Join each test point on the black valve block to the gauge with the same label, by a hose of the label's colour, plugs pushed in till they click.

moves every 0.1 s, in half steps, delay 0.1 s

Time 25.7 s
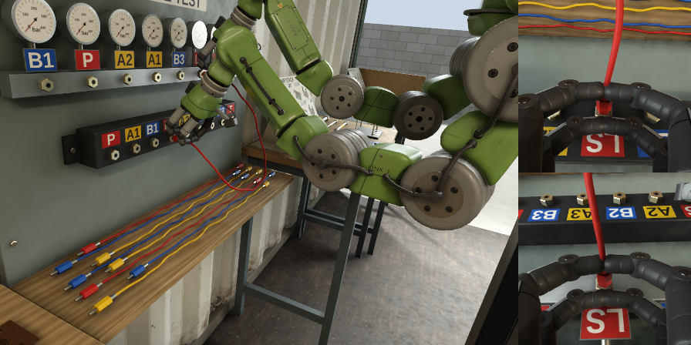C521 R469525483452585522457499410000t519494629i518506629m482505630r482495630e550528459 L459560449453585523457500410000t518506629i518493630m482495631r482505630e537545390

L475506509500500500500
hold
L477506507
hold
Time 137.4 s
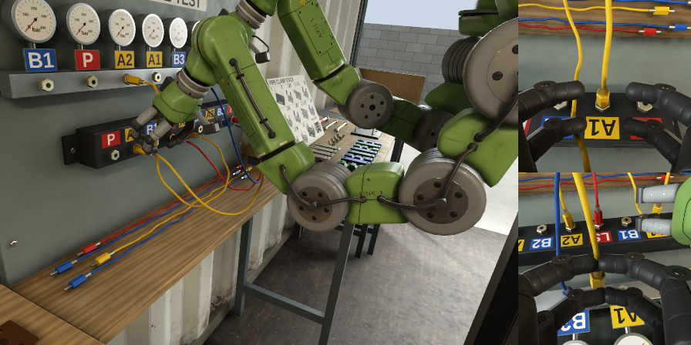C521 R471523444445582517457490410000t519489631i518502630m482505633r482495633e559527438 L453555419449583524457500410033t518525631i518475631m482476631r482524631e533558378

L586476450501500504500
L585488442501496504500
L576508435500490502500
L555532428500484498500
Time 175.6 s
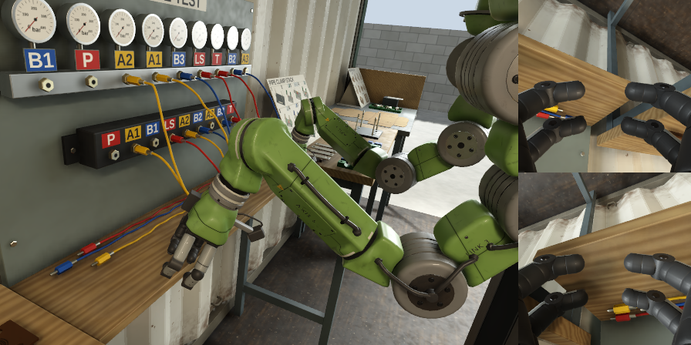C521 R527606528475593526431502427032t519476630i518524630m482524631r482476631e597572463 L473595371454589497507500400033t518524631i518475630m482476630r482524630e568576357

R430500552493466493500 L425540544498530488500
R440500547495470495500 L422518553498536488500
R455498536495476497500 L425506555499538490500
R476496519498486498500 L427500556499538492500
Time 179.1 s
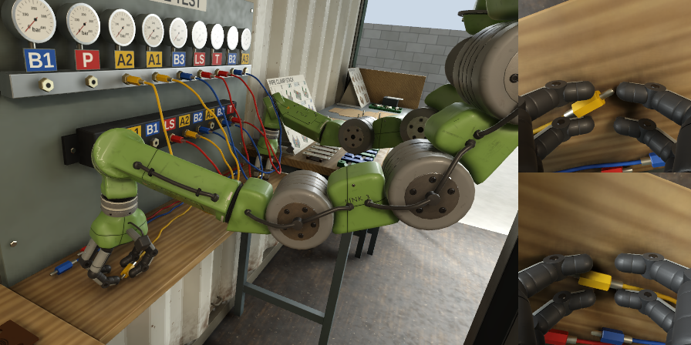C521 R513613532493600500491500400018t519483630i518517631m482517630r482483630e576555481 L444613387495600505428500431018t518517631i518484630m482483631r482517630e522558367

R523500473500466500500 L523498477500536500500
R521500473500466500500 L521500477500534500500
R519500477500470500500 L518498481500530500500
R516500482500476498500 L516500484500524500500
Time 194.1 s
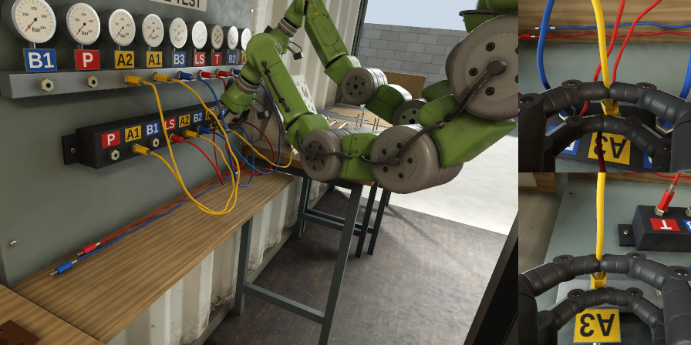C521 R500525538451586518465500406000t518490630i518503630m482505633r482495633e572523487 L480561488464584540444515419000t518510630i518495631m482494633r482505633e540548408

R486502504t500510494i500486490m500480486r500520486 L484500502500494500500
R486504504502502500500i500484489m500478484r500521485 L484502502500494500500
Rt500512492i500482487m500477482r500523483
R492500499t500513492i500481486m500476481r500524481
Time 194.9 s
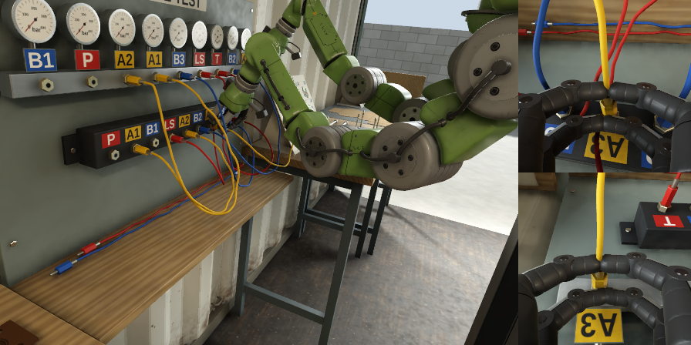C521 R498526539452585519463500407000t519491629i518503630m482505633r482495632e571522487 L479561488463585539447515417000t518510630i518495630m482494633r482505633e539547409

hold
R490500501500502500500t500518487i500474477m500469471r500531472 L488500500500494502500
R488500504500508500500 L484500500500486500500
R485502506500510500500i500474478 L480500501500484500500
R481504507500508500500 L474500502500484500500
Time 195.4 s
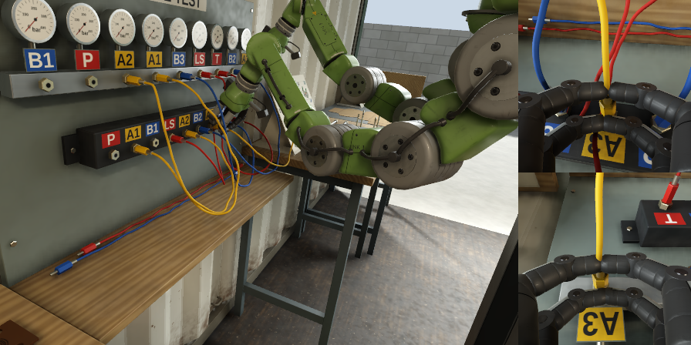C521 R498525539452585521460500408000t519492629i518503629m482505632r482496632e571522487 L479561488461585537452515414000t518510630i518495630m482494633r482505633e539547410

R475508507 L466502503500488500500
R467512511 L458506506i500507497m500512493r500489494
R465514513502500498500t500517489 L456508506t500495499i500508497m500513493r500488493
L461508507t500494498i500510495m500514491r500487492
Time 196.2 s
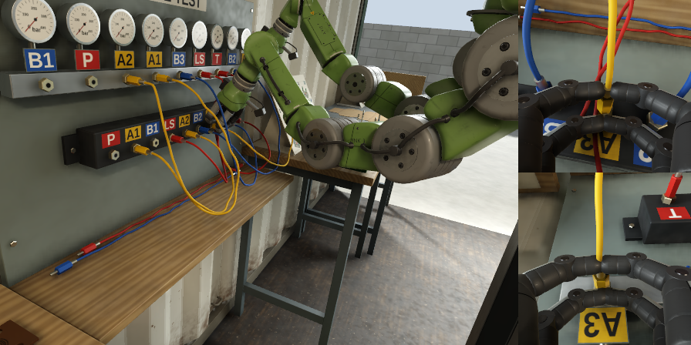C521 R497526540453585523456500410000t519492628i518503628m482505632r482496632e569522488 L476561489460585534457516411002t518511630i518493631m482495633r482505633e537544411

Lt500491496i500515492m500517489r500483489
Lt500491495m500518488r500482488
L476506503t500490495i500516491m500519487r500481487
L490502501i500517491m500520487
L500500502t500489494i500518489m500520486r500480486
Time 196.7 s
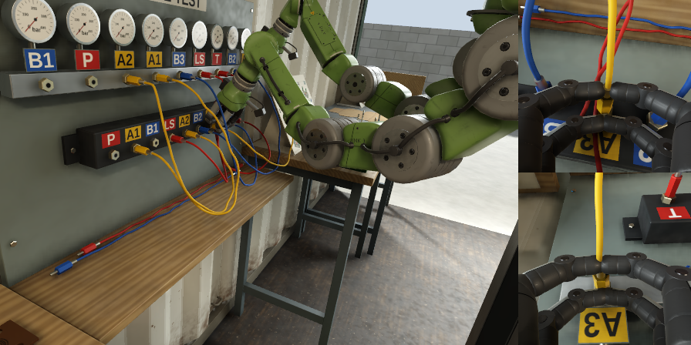C521 R497526540453585522456499410000t519492628i518503628m482505632r482496632e568522488 L476561489460585534457516411002t518511630i518493631m482495633r482505633e537544411

Rm500469472 L497502505i500519488m500521485r500479485
L487504506
L475506507t500488492i500520486m500523484r500478484
L467508507t500487492m500523483r500477483
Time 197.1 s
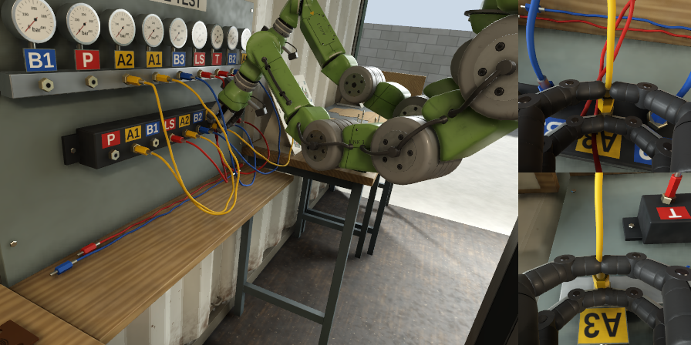C521 R497526540453585522456499410000t519492627i518503628m482505632r482496632e569522487 L477560489459585534457515411002t518511631i518493632m482495633r482505633e538544411

L467508507t500487491i500521485m500524482r500476482
hold
Lt500486491i500522484m500525481r500476481
hold
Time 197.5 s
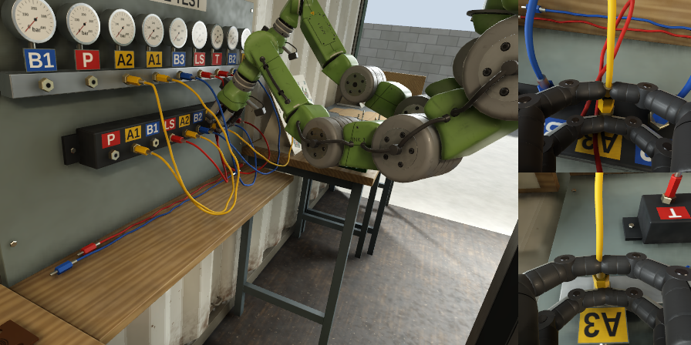C521 R497526540453585523456500410000t519492628i518503628m482505632r482496632e568522488 L476560489460585534457516411002t518511630i518493631m482495633r482505632e537544412

Lt500485490i500523483m500526480r500474480
L473506506
L473504508t500484490i500525482m500527479r500473479
Lt500483489i500525481m500528477r500473478
L469506508i500526480r500472477
Lt500482488m500529476r500471476
Li500527479m500529475
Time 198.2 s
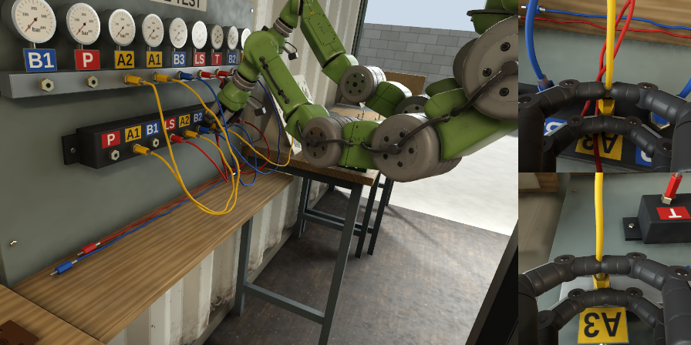C521 R497526540453585523456500410000t519492628i518503628m482505632r482496632e568522488 L476560489460585534457516411002t518511630i518493631m482495632r482505632e537543412

Lt500482487i500528478m500530474r500470475
hold
Lt500481486i500529476m500531472r500469473
hold
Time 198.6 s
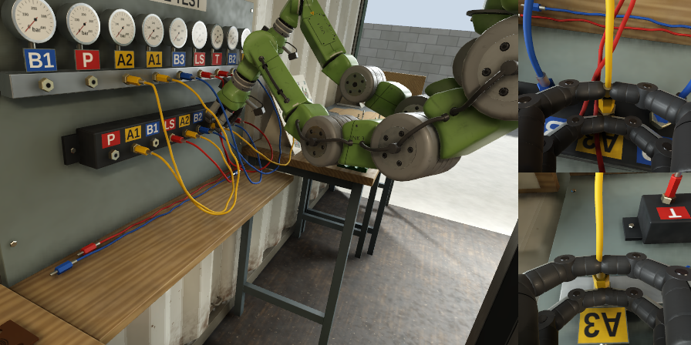C521 R497526540453585522456500410000t519492628i518503628m482505632r482496632e568522488 L476560490460585534457516411002t518511630i518493631m482495632r482505632e537543412

hold
hold
hold
hold
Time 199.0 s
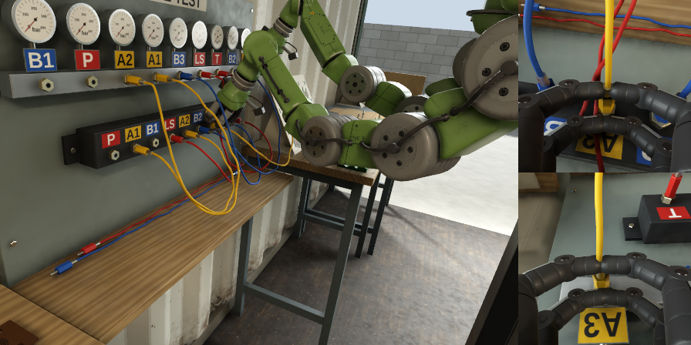C521 R497526540453585522456500410000t519492628i518503628m482505632r482496632e568522488 L476560490460585534457516411002t518511630i518493631m482495632r482505632e537543412

hold
hold
hold
hold
R483502508t500516490i500475481m500470473r500530473 L490504497r500470473
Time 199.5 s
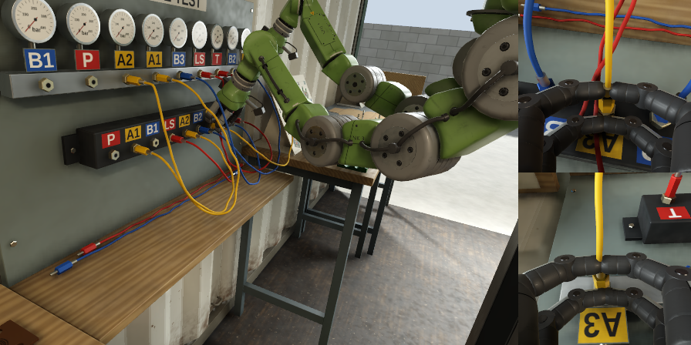C521 R497526540453585522456500410000t519492628i518503628m482505632r482496632e568522488 L476560490460585534457516411002t518511630i518493631m482495632r482505632e537543412

R491496507t500508495i500486490m500481483r500519484 L503502490t500489492i500518486m500519483r500481484
R493494507t500494502i500506499m500503495r500497495 L507502489t500503498i500498496m500497495r500503495
R495492507t500485503i500519502m500518498r500482498 L509498491t500513500i500484499m500482498r500518498
R500480502t500483505i500521504m500518500r500481501 L515488490t500515501i500482499m500480499r500519500
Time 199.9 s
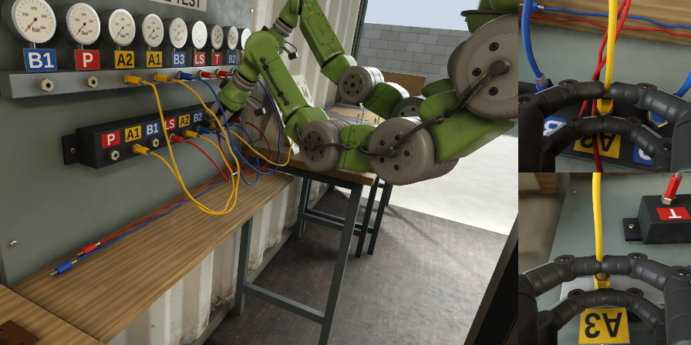C521 R497526540454586522456499410000t519492627i518505627m482506631r482495630e569522487 L476560489459584534458516411003t518511630i518492631m482494631r482505630e538545411

R509472493502498502500t500486504i500522505r500484502 L516478488i500484501m500480501
R526474484503500504500t500496500i500513503 L526476482500500502500t500503500i500494500m500486500
R549478477505500509500i500502500r500497500 L539478477503500504500i500499500m500491500
R574478468506500513500 L562476465503500506500t500499500
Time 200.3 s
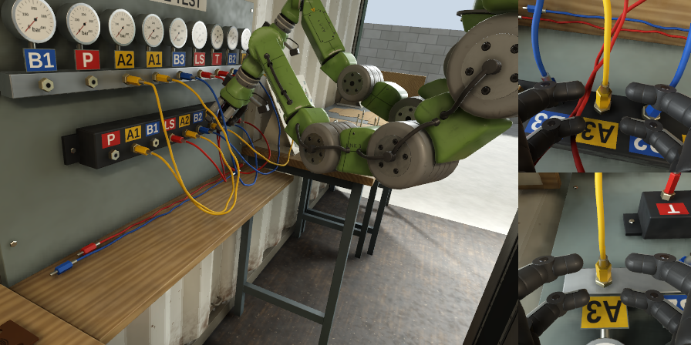C521 R498522540452585523457500410036t519474632i518527631m482523631r482477631e571521487 L479558487459585534458515411034t518525630i518475630m482473630r482523630e540546410

R594478461508500517500t500501500i500497500 L577472455503498508500m500499500
R603484456508502517500i500498500 L586472448503498508500m500504500
R605496455508504517500 L585476442503498508500m500507500
R595522457506508511500 L569482426501496506500
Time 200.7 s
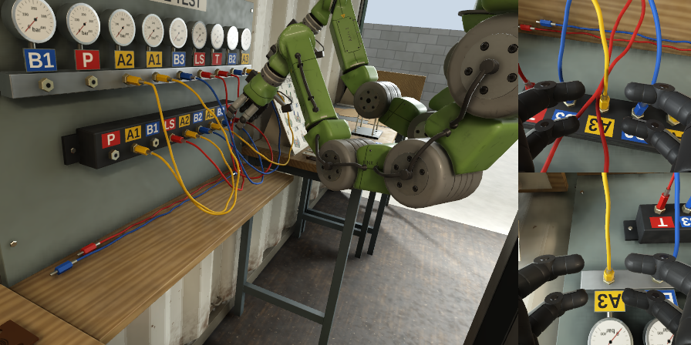C521 R517518533443577528456500410033t519476631i518525631m482524631r482476631e584532481 L494552479454581536457516411032t518524630i518476630m482470630r482524630e549553405

R585550458503516506500 L548486409499492504500
R571574460498522498500 L522492398496490503500
R558590464495524495500 L502496393494490501500
R548598469495524493500 L485500391492490501500e509504436
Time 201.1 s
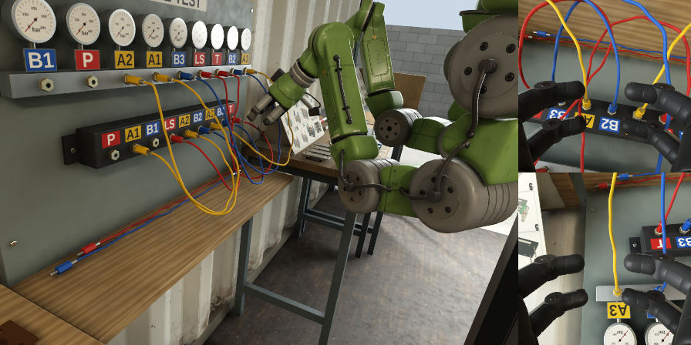C521 R535527525441572537447500415032t519476631i518524631m482524631r482476631e597547470 L505549461449579535460515409032t518524630i518476630m482475630r482524630e558558394

R543602472493526491500 L477504392492490501500e509502436
R533606475493524491500 L471506393492488499500e509498436
R523610479491522491500 L465506394494488499500e507492436
R514610482490520489500e534542455 L463506394494488499500e509494444
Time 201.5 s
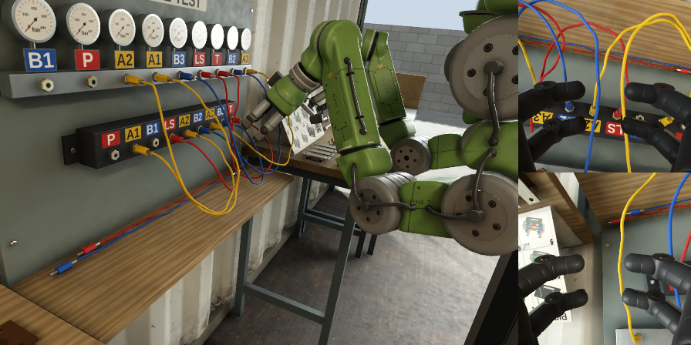C521 R544548520452576543433499426032t519476631i518524631m482524631r482476631e606561458 L501549438447580528467511406032t518524630i518476630m482476630r482524630e560559380

R506610485490520489500 L464506396492488499500e511496450
R500610488491520491500e514520482 L464506396492488499500e510496454
R499610490489518491500e511514488 L464508396492488499500e508500458
R493610491489514491500e511508488 L464512398494488499500e507506465
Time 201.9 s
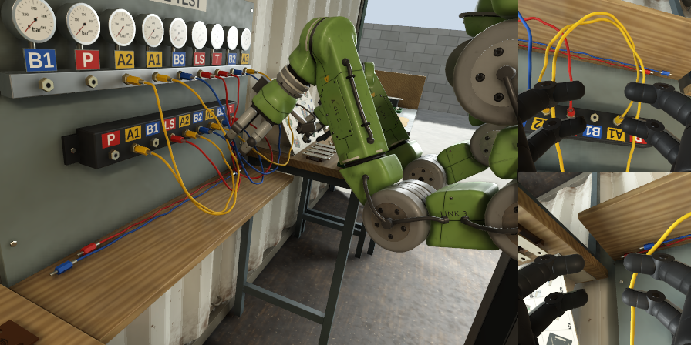C521 R546572517464582544422500437032t519476631i518524631m482524631r482476631e612570450 L493550416446581520474507404032t518524630i518476630m482476630r482524630e562558369

R483608494491510493500e511504490 L464518400494488499500e508510469
R464598501491502491500 L464526400494486499500
R443586510488492489500 L467532404494486499500
R420560523488480489500 L468546410494484497500
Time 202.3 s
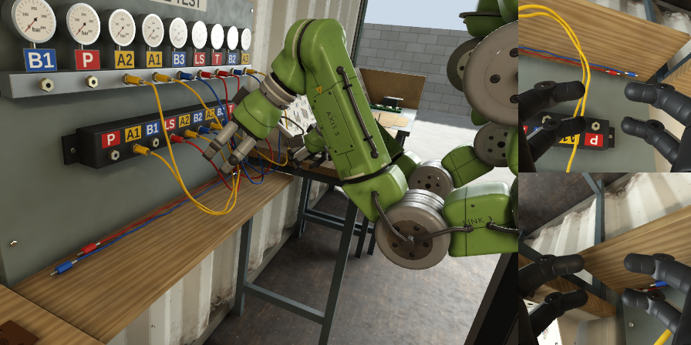C521 R542595516473588539418500443032t519476631i518524631m482524631r482476631e613572448 L485554395445583513483503402032t518524630i518476630m482476630r482524630e563560362

R407536531491470491500 L469560419495482495500
R402516536493464493500 L475574433497482494500
R402506536493462493500 L483588446497482494500
R402500536493462495500 L486596459497482494500
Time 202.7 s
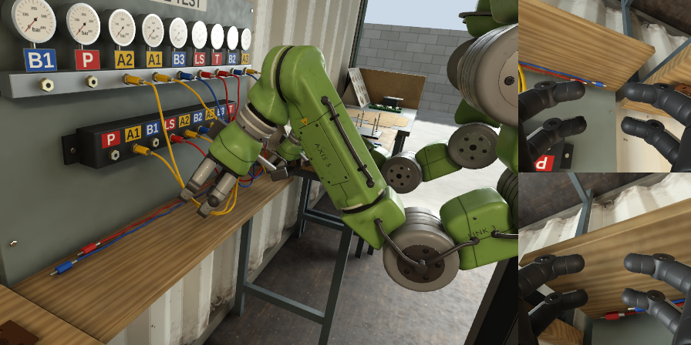C521 R523605521474593528430502429032t519476631i518524631m482524631r482476631e598570459 L479567378447585504494501400032t518524630i518476630m482476630r482524630e565567358

R404500533493462495500 L488600469499482494500
R415498530493466495500 L479600477499486492500
R433496525495472497500 L468598484499492490500
R462496515498484500500e464490529 L447586495499502490500e490510501
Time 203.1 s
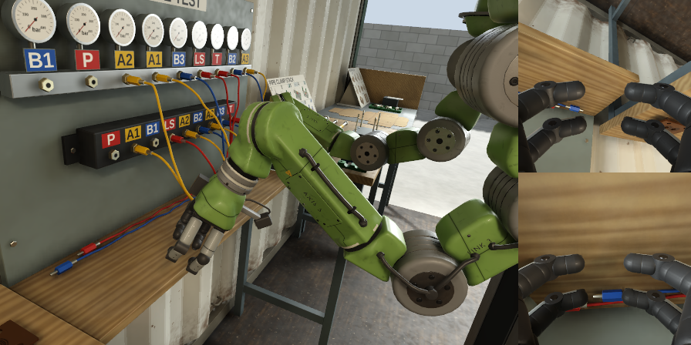C521 R503607528474595516451501413032t519476631i518524631m482524631r482476631e580561472 L475588370452587497506500400032t518524630i518476630m482476630r482524630e568575357

R486494504 L428568504499512490500
L413544516499522490500
L403522525499530490500
L397510532499534492500
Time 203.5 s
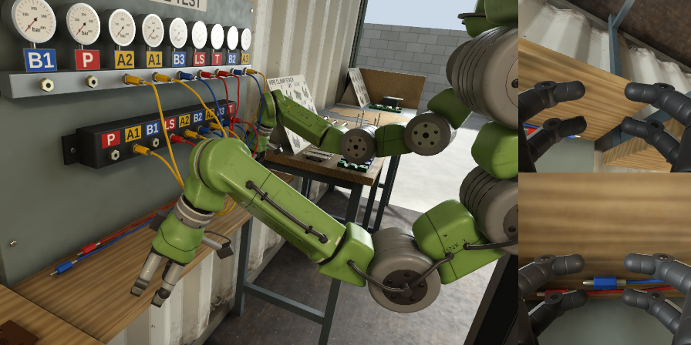C521 R498606530473596513457500410032t519476631i518524631m482524631r482476631e576560476 L461603371459591499499499400032t518524630i518476630m482476630r482524630e557575358

L398504536499536492500
L398502536499538492500
Rm500501500 L402498536499536492500
R502498500 L413496530499532494500
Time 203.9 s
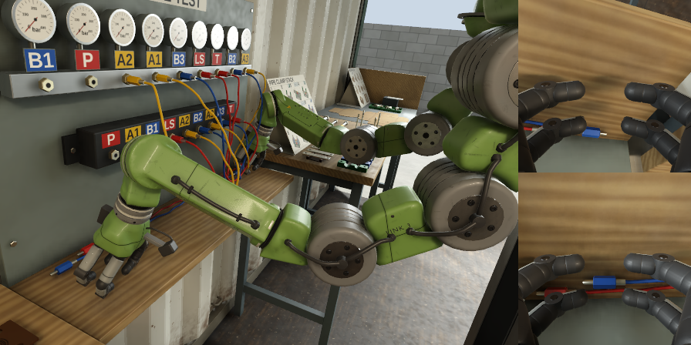C521 R498606530473595513457500410032t519476631i518524631m482524631r482476631e576560476 L439606379467594508474499403032t518524630i518476630m482476630r482524630e534567361

L433496523499526496500
L463496513500516498500
L489494506
hold
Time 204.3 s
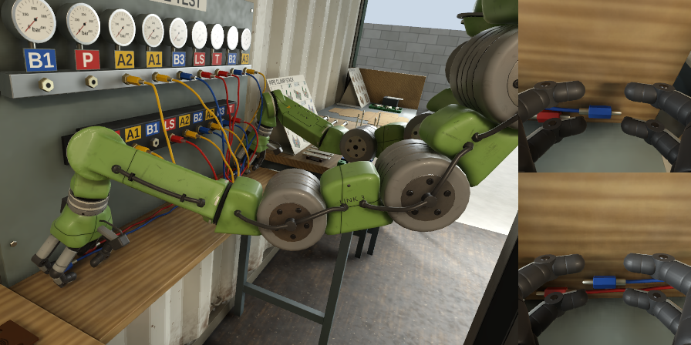C521 R498606530473595513457500410032t519476631i518524631m482525631r482476631e576560476 L425607383473596512457500410032t518524630i518476630m482476630r482524630e518556364

Rm500499500
hold
Rm500499499
R500500502 L502500502
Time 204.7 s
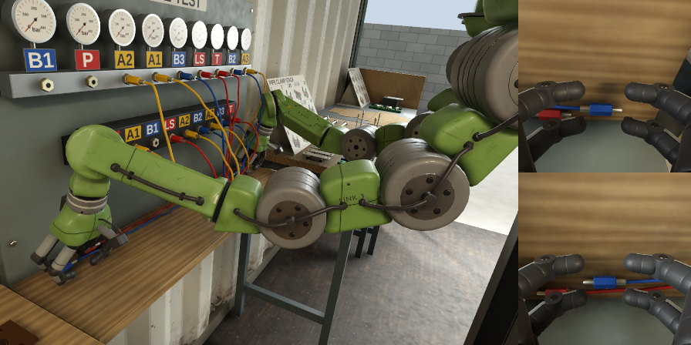C521 R498606530473595513457500410032t519476631i518524631m482524631r482476631e576560476 L425606384473595513457500410032t518524630i518476630m482476630r482524630e518556364

R502502502 L503500504
hold
hold
Rm500500501
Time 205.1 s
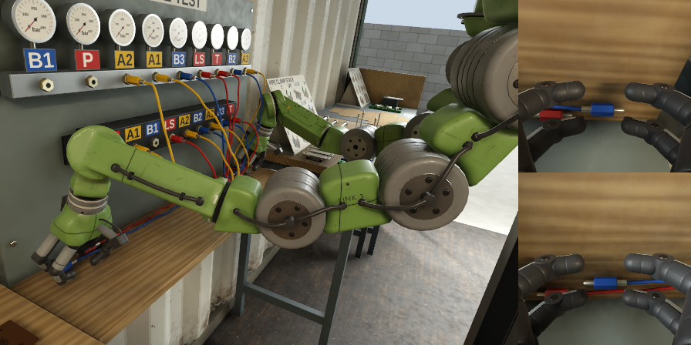C521 R498607530473595513457500410032t519476631i518524631m482524630r482476631e576560476 L425607384473595513457500410032t518524630i518476630m482476630r482524630e518556364

hold
R492500503497500496500t500505500i500495500m500496501r500505500 L494498503500500498500t500496500i500505500m500504500r500495500
R479502509495502491500m500495500 L479500511497502490500
R468504514494504485500i500495500m500495500r500505500 L468504516494502487500m500504500r500495500
R464510517492504483500t500503500i500496500m500496500r500504500 L464510519492502485500t500497500i500504500m500504500r500496500
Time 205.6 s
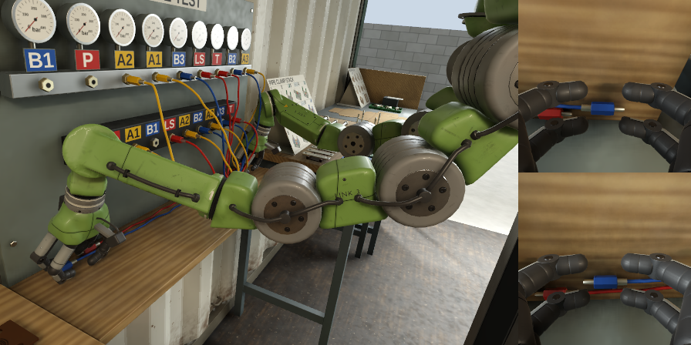C521 R496607531476596511457500410025t519480631i518521631m482521631r482479631e573557478 L423607385476596512456500410026t518521631i518479630m482478630r482521630e514553365

R473516512492502485500 L474516514492502487500m500504500
R490522503495500491500t500499499i500497499m500497499r500503499 L489520506495500491500t500497500m500503501
R509522495497500492500t500505496i500489494m500488494r500512494 L514520496497500492500t500497498i500507497m500506498r500493497
R529510488497500492500t500500499i500498499m500497499r500502499 L535510489497500492500t500499500i500501500m500501500r500500501
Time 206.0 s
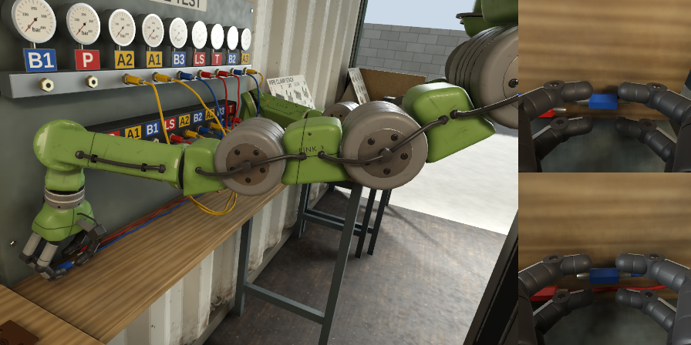C521 R491611533487599506455499411019t519482631i518517630m482517631r482483631e562546484 L417611388486599507455500410020t518518631i518482630m482482630r482517630e502538369

R542502482497496492500t500505498i500493497m500493497r500507497 L550502485495504493500t500497499i500505498m500506498r500495498
R548502479497488492500t500499502i500506503m500506503r500494503 L556500484495512493500t500501501i500497502m500498501r500503501
R548500483497478494500t500499502i500505503 L557500486495520495500
R545500486499470496500 L553500489497528496500
